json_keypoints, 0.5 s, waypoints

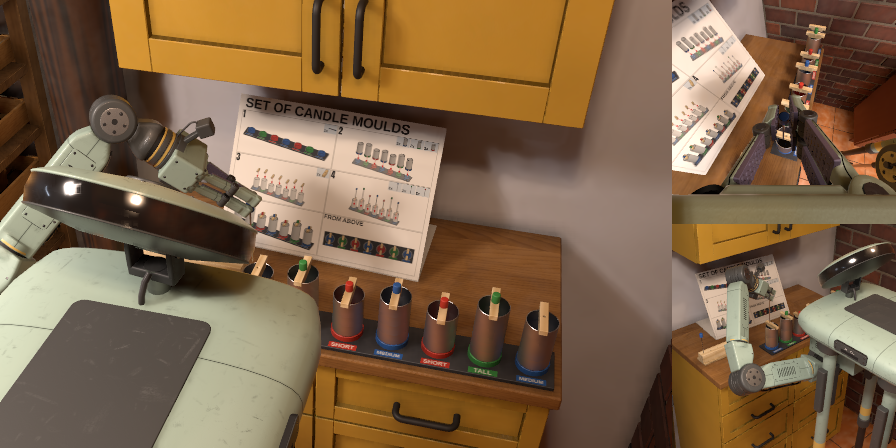R 533 22 265, 22 -76 -61, -96 -28 1, 13. Camera -478 -339 1017, 78 16 -60, 22 -97 3
{"arm": {"points": [506.7, 113.7, 338.4, 548.4, 26.7, 265.2, 517.2, 17.7, 265.4]}}

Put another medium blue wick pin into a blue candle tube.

{"arm": {"points": [504.8, 104.5, 335.7, 542.4, 15.6, 263.2, 516.4, 8.5, 263.4]}}
